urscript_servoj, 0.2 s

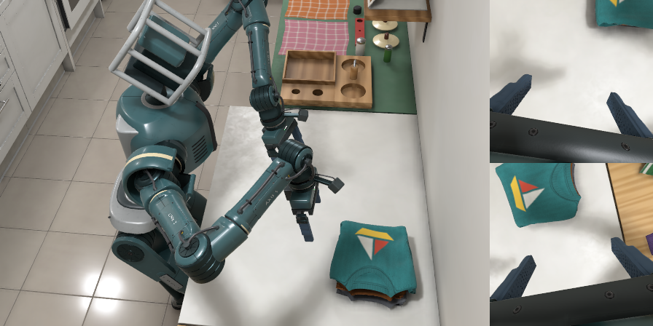R joints 113 62 -87 110 99 -101 -123, 435 -288 1076, 21 -1 -98, -15 -99 -2, 110. L joints 141 10 -119 118 108 -52 74, 380 -12 1009, 36 -10 -93, -38 -93 -5, 110. Torso joints 339. Base. Camera 398 -1210 2177, -9 70 -70, 100 8 -5
servoj([1.9737, 1.0840, -1.5127, 1.9158, 1.7249, -1.7638, -2.1456]) # right
rq_move(0) # right
servoj([2.4584, 0.1793, -2.0756, 2.0623, 1.8794, -0.9090, 1.2883]) # left
rq_move(0) # left
set_torso([0.339])
set_base([0.000, 0.000, 0.0000])

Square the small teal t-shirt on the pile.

halt
